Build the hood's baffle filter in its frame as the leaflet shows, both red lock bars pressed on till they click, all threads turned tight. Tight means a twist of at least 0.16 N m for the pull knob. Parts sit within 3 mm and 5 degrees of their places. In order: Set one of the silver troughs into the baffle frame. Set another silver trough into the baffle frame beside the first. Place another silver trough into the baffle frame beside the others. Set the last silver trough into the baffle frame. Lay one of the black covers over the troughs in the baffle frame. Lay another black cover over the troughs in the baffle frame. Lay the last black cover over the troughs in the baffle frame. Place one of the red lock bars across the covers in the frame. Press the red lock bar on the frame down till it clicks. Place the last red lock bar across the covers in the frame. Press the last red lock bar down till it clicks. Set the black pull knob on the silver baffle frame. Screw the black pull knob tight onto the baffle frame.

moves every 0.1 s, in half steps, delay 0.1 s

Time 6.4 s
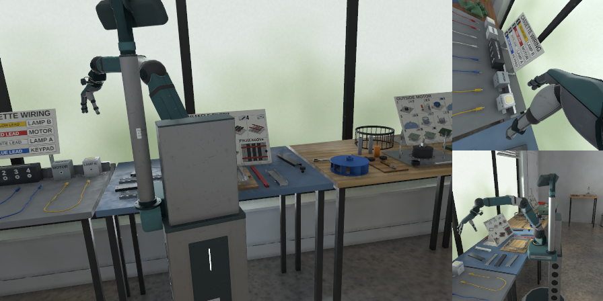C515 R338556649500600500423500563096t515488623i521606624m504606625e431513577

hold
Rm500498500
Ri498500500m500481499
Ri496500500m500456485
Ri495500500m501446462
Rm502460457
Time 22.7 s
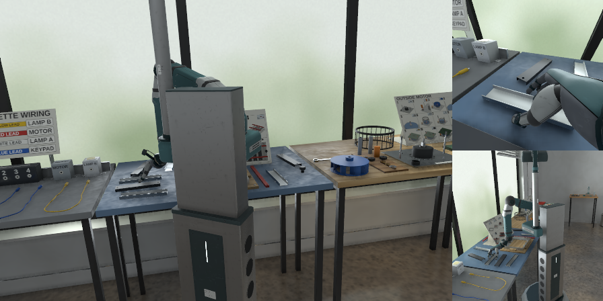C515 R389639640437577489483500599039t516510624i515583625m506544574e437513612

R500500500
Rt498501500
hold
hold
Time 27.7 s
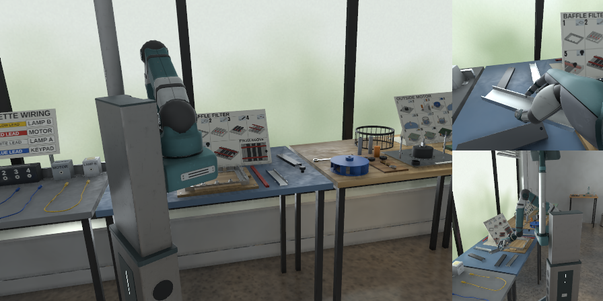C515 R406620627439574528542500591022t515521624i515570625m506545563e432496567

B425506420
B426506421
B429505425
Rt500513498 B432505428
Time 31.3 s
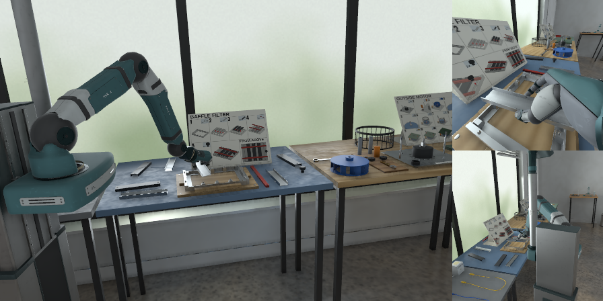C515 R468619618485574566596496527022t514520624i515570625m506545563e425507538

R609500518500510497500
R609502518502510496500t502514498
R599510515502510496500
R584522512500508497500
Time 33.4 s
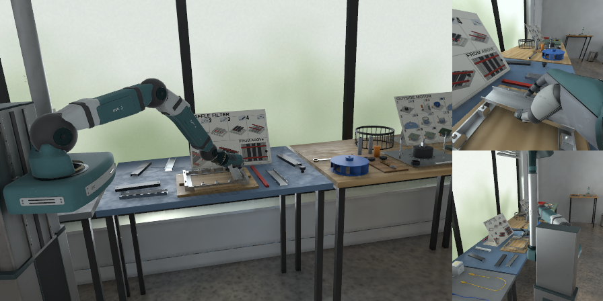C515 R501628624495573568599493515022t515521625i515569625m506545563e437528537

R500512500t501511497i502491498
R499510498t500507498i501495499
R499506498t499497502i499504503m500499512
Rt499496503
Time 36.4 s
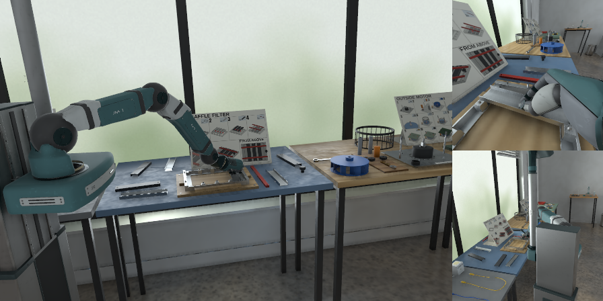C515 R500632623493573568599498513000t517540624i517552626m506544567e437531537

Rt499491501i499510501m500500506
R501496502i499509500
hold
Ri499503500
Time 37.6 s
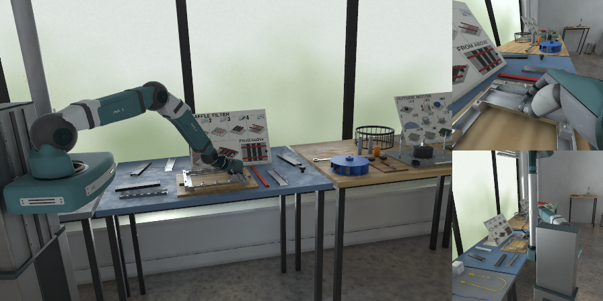C515 R501632622493573568599499512000t516540622i517552623m507544571e438530537

Rt499493502i498509503m500500503
Rm500499504
R500498500t499489502i498512502
R500484500t500481501i499519500
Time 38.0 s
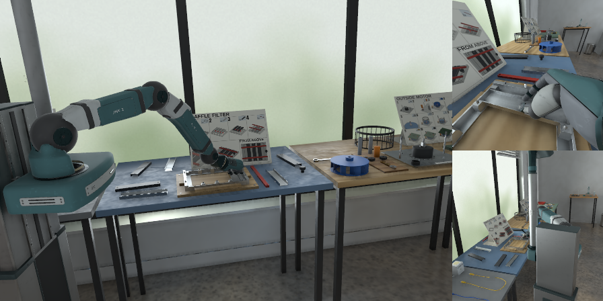C515 R501632622493573568599499511003t515534624i515560625m507543574e438530537

R499468498t500471500i500524500
R492450496t499472499i500523499
R481442495500498500500t500489500i500510500
R452452488499494498500t500500501i500501500
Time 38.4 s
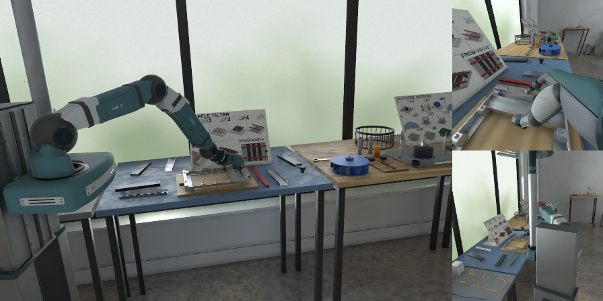C515 R499623621493573568599499512044t515506624i515586625m507543574e436521536

R420474480497492500500t500504501
R400490475498490501500t500503500
R396498473498490501500
R395502472498488501500
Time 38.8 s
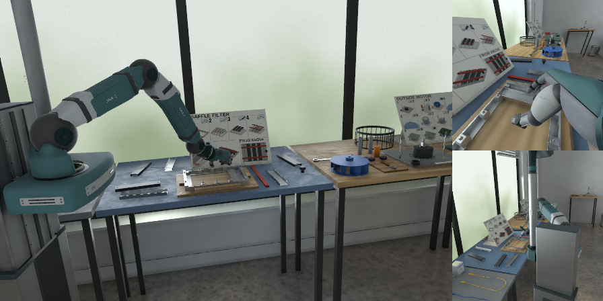C515 R484619617489574567599499517039t515510625i515584625m507543574e432512535

R395502474497488500500
R393502476497486500500
R393500476498486501500
R393500476498486501500
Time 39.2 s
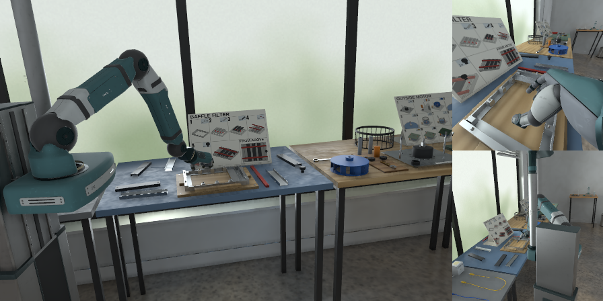C515 R461619610483575564596499527039t515510624i515584625m507543574e423502536

R393500476498486501500
R399502476498486501500
R408500479498486501500
R428502484498488501500
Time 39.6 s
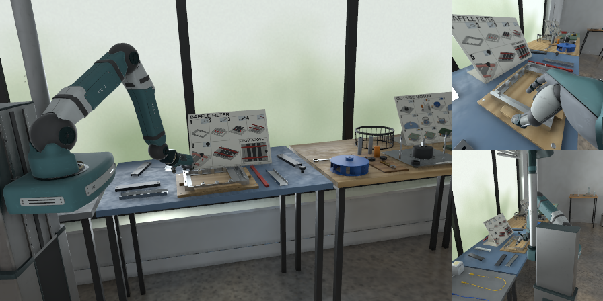C515 R441620605476575562593500536039t515510624i515584625m507543574e415498537

R447500489500490500500
R471500495
R484500500
hold
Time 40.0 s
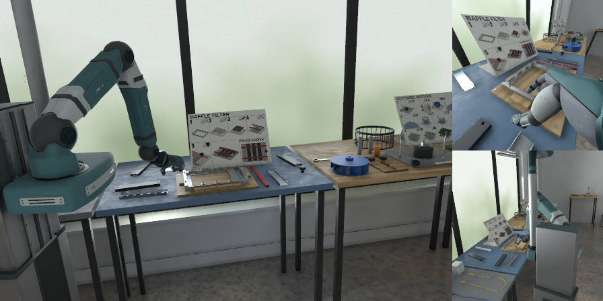C515 R434620603474575560592499540039t515510624i515584625m507543574e413497538

hold
R500500500
hold
B502500501
B507500506
B515500512
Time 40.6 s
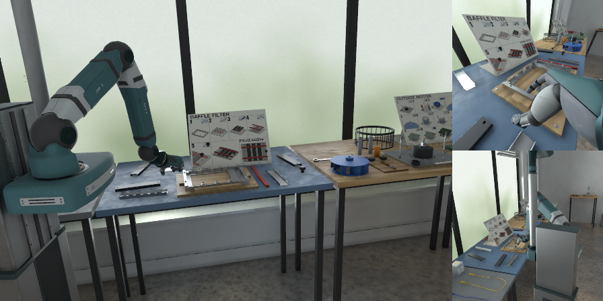C515 R433620603474575560592500540039t515510624i515584625m507543574e412497538

B524500519
B533501526
B542501533
B549502538
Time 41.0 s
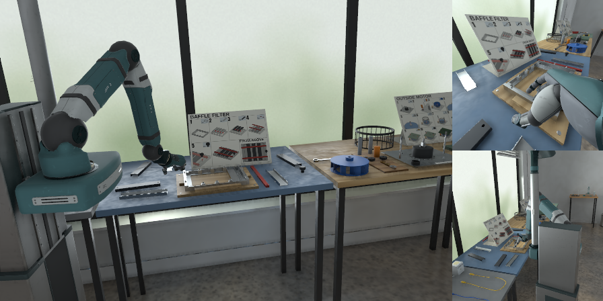C515 R436620607470575559589500546039t515510624i515584625m507543574e421497541

R501500502 B555502543
B561503548
R498500501 B566503551
B570503554
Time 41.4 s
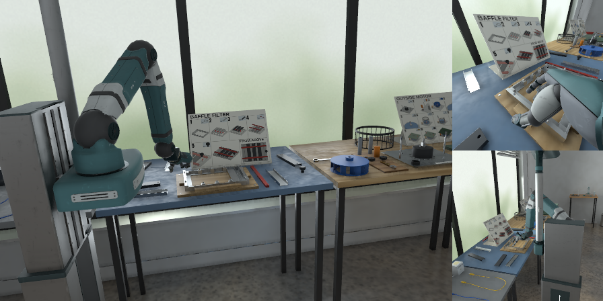C515 R441620616463575554582500557039t515510624i515584625m507543574e436497548

B572504557
B574504559
B575504559
B574504557
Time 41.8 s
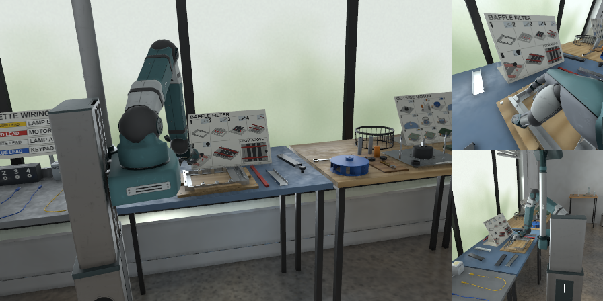C515 R446620625455575548573500568039t515510624i515584625m507543574e448497557

R500500500 B572504557
B570504554
B566503551
B561503547
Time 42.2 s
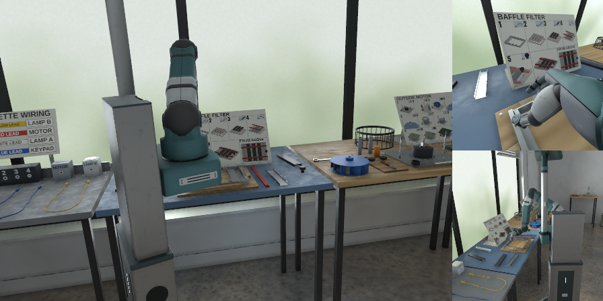C515 R450620637448575540561500579039t515510624i515584625m507543574e464497570

B555503543
R499500498499500498500 B548502538
B541502531
B532501524
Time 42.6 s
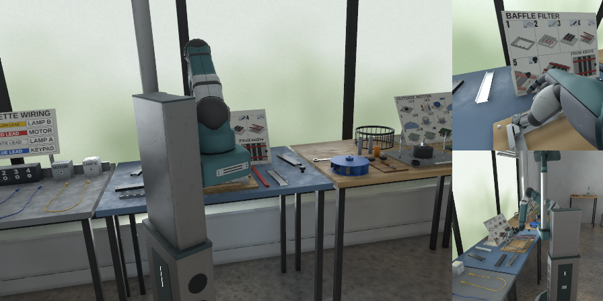C515 R453620648443576532550500587039t515510624i515584625m507543574e476497584

B524501519
R502498499 B515501511
hold
hold
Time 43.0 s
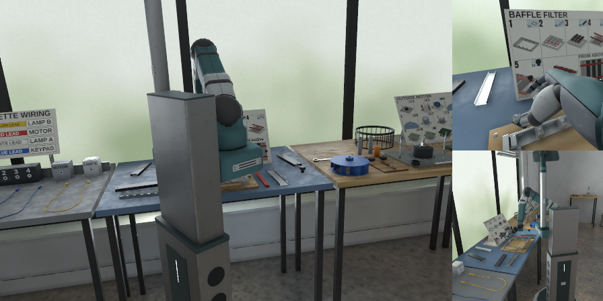C515 R454620652442576530545500589039t515510624i515584625m507543574e479497588

R499500498
hold
hold
hold
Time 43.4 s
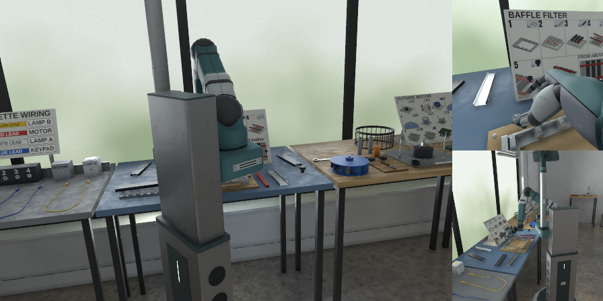C515 R454620652442576530546500589039t515510624i515584625m507543574e479497588

hold
hold
hold
hold
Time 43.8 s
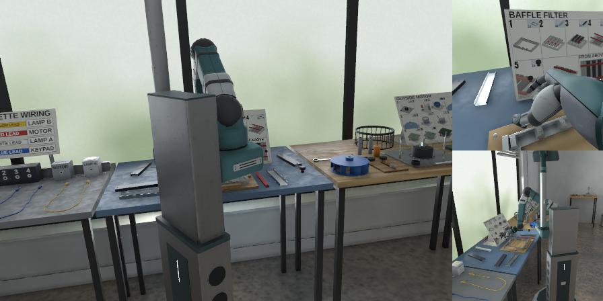C515 R453620652442576530545500589039t515510624i515584625m507543574e479497588

R486500483500496500500 B500500500
R471500464500492500500
R455498447500488500500
R443500433500484500500
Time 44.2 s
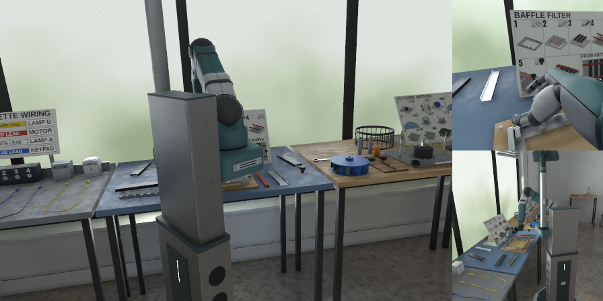C515 R448620646440576527541500591039t515510624i515584625m507543574e475496587

R437500425500482500500
R433500423500480500500
R430498420500478500500
R430498420500478500500
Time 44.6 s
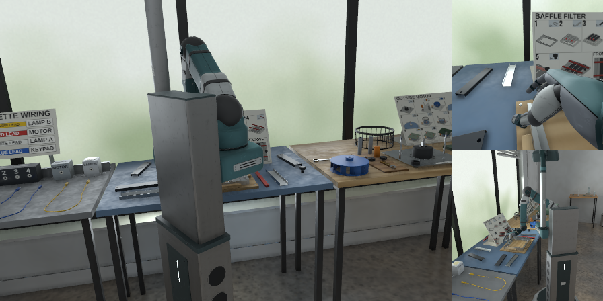C515 R435620630438576518528500596039t515510624i515584625m507543574e467494582

R430500420498478501500
R428500420498476501500
R428500420500476500500
R429500418500476500500
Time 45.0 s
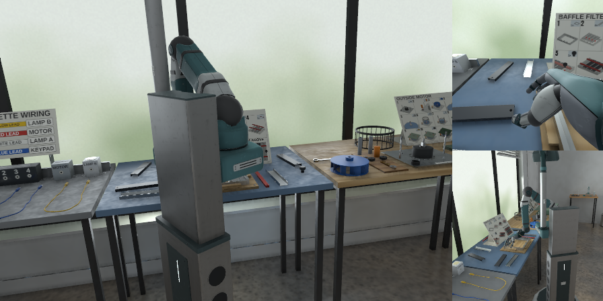C515 R423619616436576509514500599039t515510624i515584625m507543574e460494578

R430500420501476502500
R430500420500476503500
R435508426498476501500
R443516435500480500500
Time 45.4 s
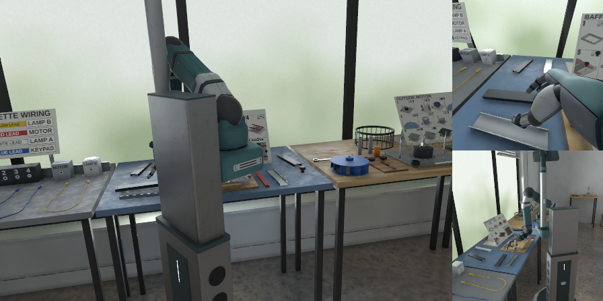C515 R408620598435576497496500600039t515510624i515584625m507543574e448494570

R465528459500486500500
R484532480
R495522494
R499508498
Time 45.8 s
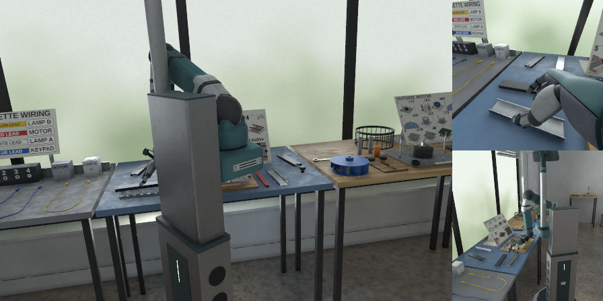C515 R404625593435576493489500599039t515510624i515584625m507543574e443499569

hold
hold
R500516500
R500534500
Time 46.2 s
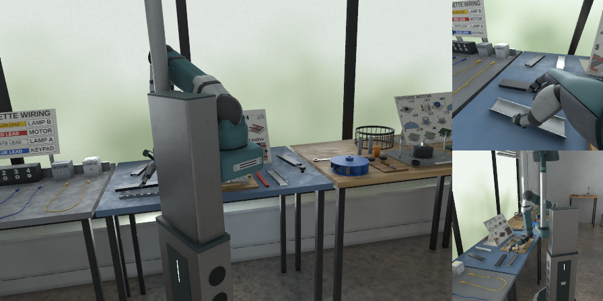C515 R404627593435576493489500599039t515510624i515584625m507543574e442501569

R500546500
R501546502
R503540500
R503530500
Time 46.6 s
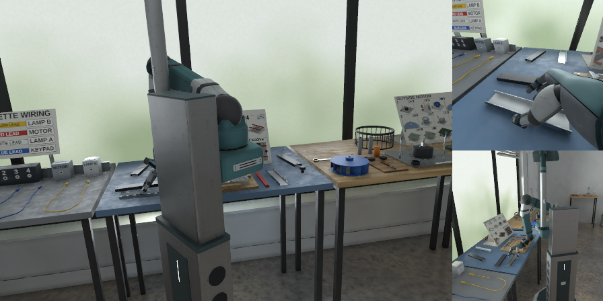C515 R404636593435576493489500599039t515510624i515584625m507543574e439510573

R500518500
hold
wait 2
Rt500504500i500495500
hold
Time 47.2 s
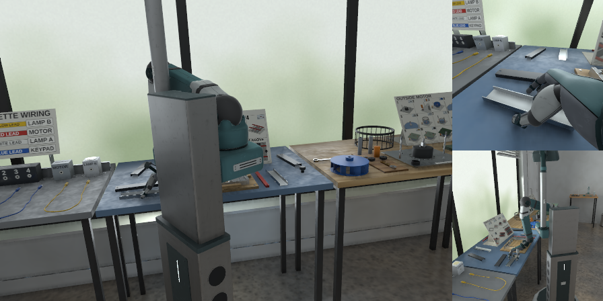C515 R404638593435576493489500599039t515510624i515584625m507543574e438513573

Ri500495500
Rt500503500i500495500
Rt500503500i500495500
Rt500504500i500495500
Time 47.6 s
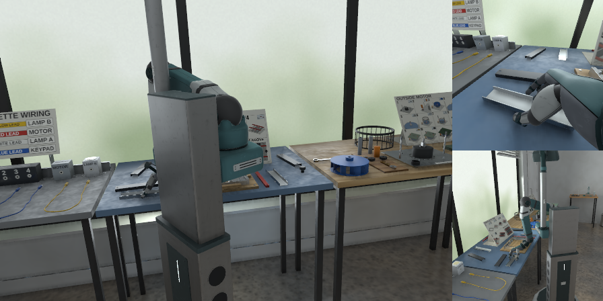C515 R404638593435576493489500599031t515514624i515577625m507543574e438513573

Rt500504500i500495500
Rt500504500i500495500
Rt500504500i500495500
Rt500501500i499500500
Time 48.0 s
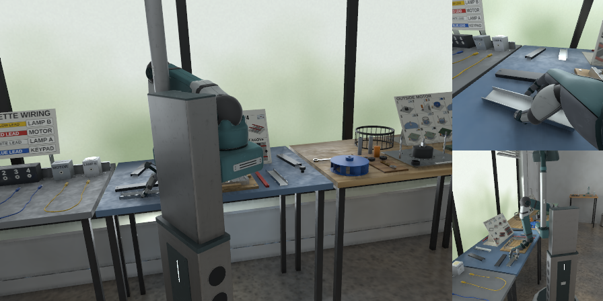C515 R404638593435576493489500599024t515519625i515571626m507543574e438513573

Rt500504499i500496499m500500499
Rt500510498i501491498m500500497
Rt501513498i502487497
Rm500500497
R500488500t501513498i502486497m500500497
R500466500m500500497
R501440502m500500497
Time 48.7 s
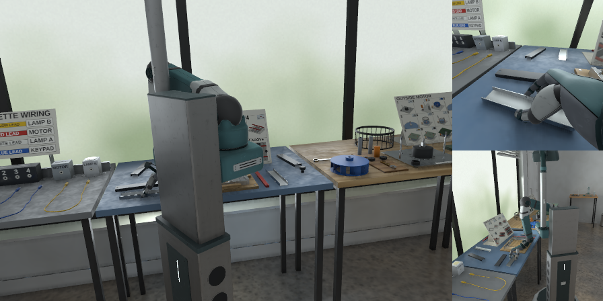C515 R404637593435576493489500599022t515520624i515570625m507543570e438512573

R505420503500502500500
R522422521500508500500i501487497m500500497
R545442546499516498500
R562468568500520497500m500500497
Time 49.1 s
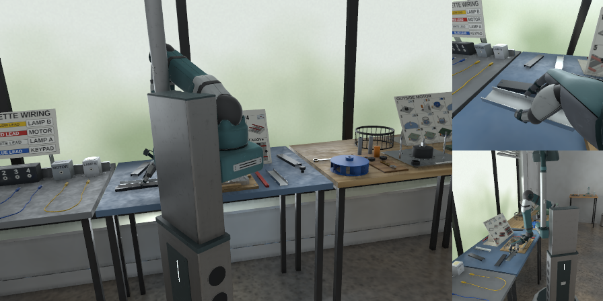C515 R407622596435576496493500600022t515520624i515570625m507543566e448495570

R571486579500524497500
R575496581500524497500
R575498581500524497500m500501499
R574500579500524497500
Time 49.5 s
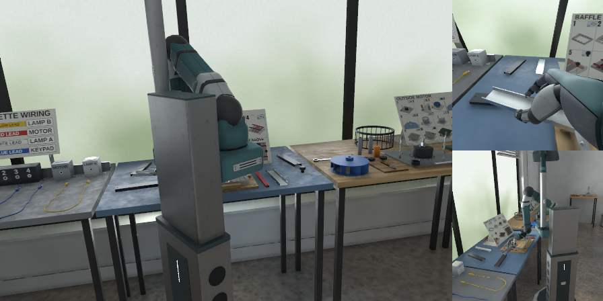C515 R419619610436577505508500600022t515520624i515570625m507543564e456493574

R571500576500522497500
R563500565500518497500
R547500549500514497500
R531500529
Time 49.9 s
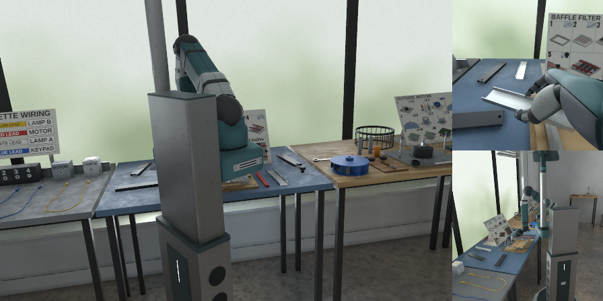C515 R433619626439578515523500597022t515520624i515570625m507544563e466493581

R516500513
R507498505500502500500
hold
hold
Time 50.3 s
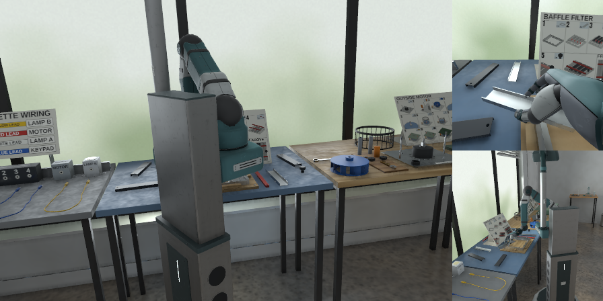C515 R436619629440578516526500597022t515520624i515570625m507544563e468493581

R502500499 B498500499
B493500495
B485500488
B476500482
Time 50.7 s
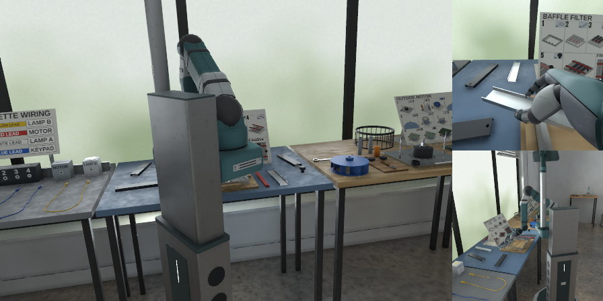C515 R436619628440578517527500596022t515520624i515570625m507544563e467493580

B468501477
B461501471
B454501466
R502500499 B447502462
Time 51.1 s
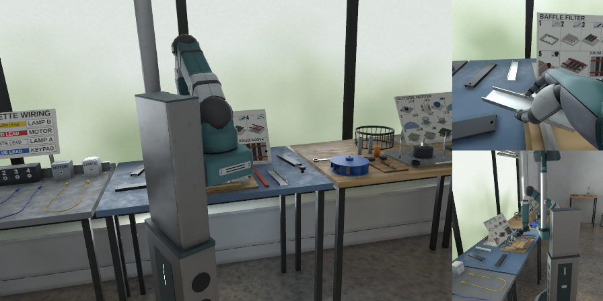C515 R434619624441578520533500594022t515520624i515570625m507544563e462493575

B441502456
B436503452
B432503449
R501498502 B429503447
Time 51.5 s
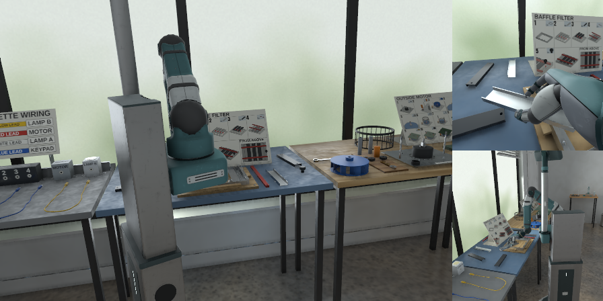C515 R429619617444578527544500590022t515520624i515570625m507544563e450493564

B427504445
B425504443
B424504443
B425504445
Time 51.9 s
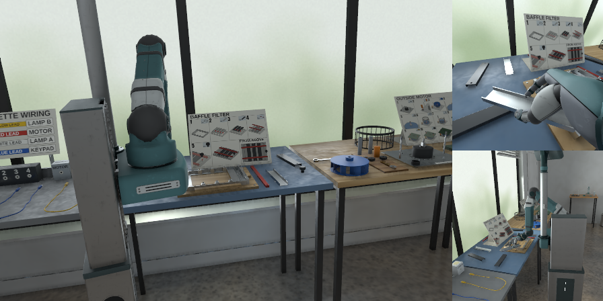C515 R422619608449578536558500581022t515520624i515570625m507544563e434493552

B426504444
B428504447
B432504449
B436503452
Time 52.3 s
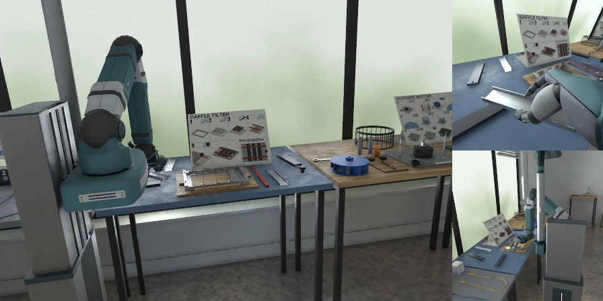C515 R411619600457578545572500570022t515520624i515570625m507544563e412493542

B441503457
R500500500 B447502461
B453502465
B460502471
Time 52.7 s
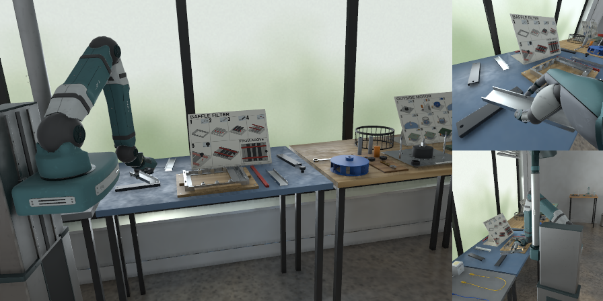C515 R402619595463578550580500560022t515520624i515570625m507544563e397493538

B467501476
B475501483
R500500500 B483501488
R500500500 B492501493
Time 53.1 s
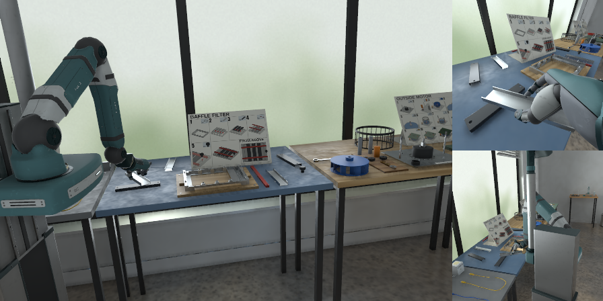C515 R398619593466578552584500555022t515520624i515570625m507544563e389493537

hold
hold
hold
hold
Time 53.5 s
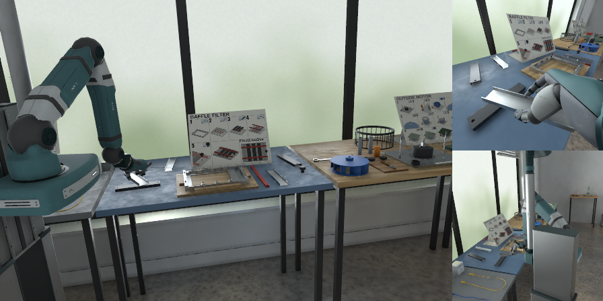C515 R397619593466578552584500555022t515520624i515570625m507544563e389493537

hold
hold
Rt500513497i502487497m500501499
hold
